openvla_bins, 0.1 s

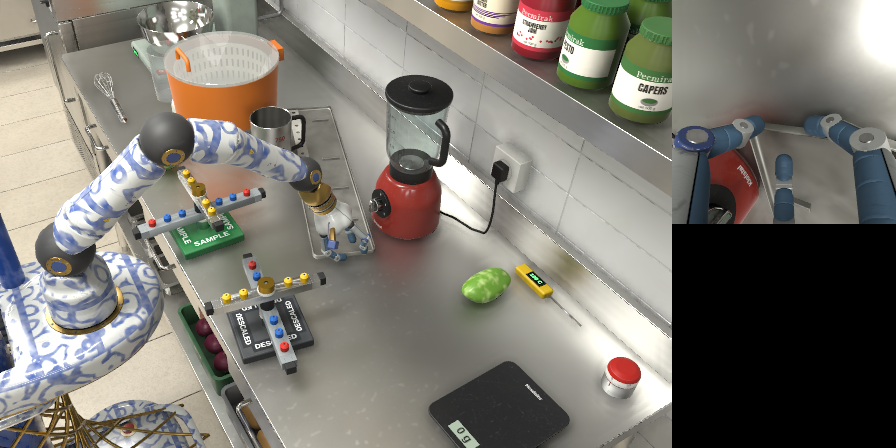R 38 55 1592, 42 63 65, -81 -7 59, 42, tips 0 -29 146, 25 16 147, -25 15 147. Base. Camera 1107, 2 -76 -65

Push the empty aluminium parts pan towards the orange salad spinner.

127 122 134 129 130 124 78 128 128 128 128 128 128 128 128 128 128 128 128
